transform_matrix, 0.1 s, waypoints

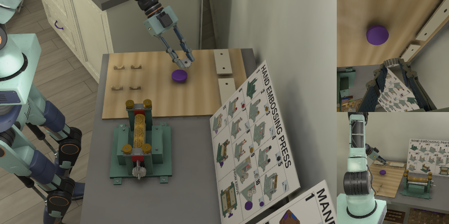R 617 70 123, 50 -47 -72, 79 59 16, 33. Base. Camera 575 -965 1046, -1 65 -76, 100 -2 -3
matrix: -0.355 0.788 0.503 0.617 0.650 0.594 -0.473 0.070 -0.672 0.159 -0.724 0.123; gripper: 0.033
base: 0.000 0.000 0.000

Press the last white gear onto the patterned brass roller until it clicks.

matrix: -0.355 0.827 0.436 0.596 0.784 0.518 -0.343 0.000 -0.510 0.220 -0.832 0.153; gripper: 0.023
base: -0.001 0.000 0.000
